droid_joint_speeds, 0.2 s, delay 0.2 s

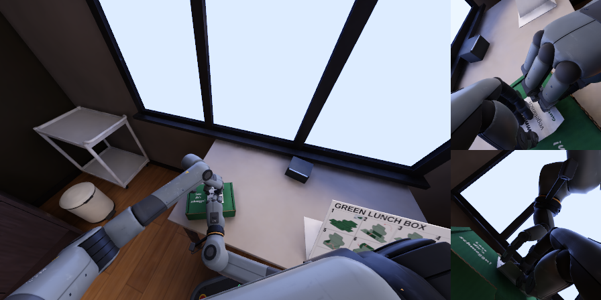R joints -9 15 -56 85 -90 -67 104, 436 -48 888, 68 -25 -69, 70 -7 71, 0, tips 17 38 123, 24 52 124, 6 51 124, -13 49 121. L joints 38 18 -56 85 57 -71 -40, 490 -47 878, 4 21 -98, 13 97 21, 19, tips 17 -28 123, 25 -63 124, 6 -65 124, -14 -65 121. Torso joints 792. Base. Head -14 46. Camera 127 -20 1548, 67 -17 -72, -25 -97 0

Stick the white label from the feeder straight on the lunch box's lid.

[0.01, -0.01, 0.01, 0.00, 0.01, 0.01, -0.02, 1.00, 0.000, -0.022, 0.007, 0.000, 0.011, 0.004, 0.000, 0.010, 0.005, 0.000, 0.000, 0.000, 0.00, 0.00, 0.00, -0.01, 0.00, 0.00, 0.00, 0.75, 0.000, 0.000, 0.000, 0.000, -0.006, 0.000, 0.000, 0.000, 0.000, 0.000, 0.000, 0.000, 0.000, 0.000, 0.000, 0.00, 0.00, 0.00]
